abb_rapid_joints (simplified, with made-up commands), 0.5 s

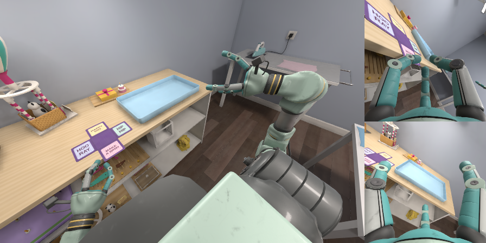R joints 7 47 69 138 -120 107 -121, 344 -428 299, 94 31 -12, 31 -95 2, 142, tips 0 -82 147, 71 41 147, -71 41 147. L joints 8 36 -48 131 -36 -36 -105, 452 60 53, 85 -51 11, -13 -1 99, 22, tips 0 19 147, 16 -9 146, -17 -9 146. Torso joints 253. Base. Head -38 44. Camera 87 -52 493, 57 -45 -69, -62 -79 0
T_ROB_R: MoveAbsJ [6.5,47.3,69.3,138.0,-120.1,106.7,-120.6], v10, fine, tool0;
T_ROB_R: g_MoveTo 142.1;
T_ROB_R: Set_thumb [0.0,-81.8,146.7];
T_ROB_R: Set_index [70.7,40.8,146.7];
T_ROB_R: Set_middle [-70.7,40.8,146.7];
T_ROB_L: MoveAbsJ [8.2,36.3,-48.3,131.4,-36.0,-35.7,-104.9], v10, fine, tool0;
T_ROB_L: g_MoveTo 21.7;
T_ROB_L: Set_thumb [0.0,18.9,146.8];
T_ROB_L: Set_index [16.2,-9.2,146.1];
T_ROB_L: Set_middle [-16.6,-9.4,146.2];
Set_torso [253.1];
Set_base [0.0,0.0,0.0];
Set_head [-38.2,43.6];

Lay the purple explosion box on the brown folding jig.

T_ROB_L: MoveAbsJ [10.9,35.9,-51.1,135.4,-21.0,-49.0,-107.3], v40, fine, tool0;
T_ROB_L: g_MoveTo 22.2;
T_ROB_L: Set_thumb [0.0,19.3,146.2];
T_ROB_L: Set_index [16.4,-9.4,146.2];
T_ROB_L: Set_middle [-16.9,-9.4,146.3];
Set_base [-0.1,-0.1,0.0];
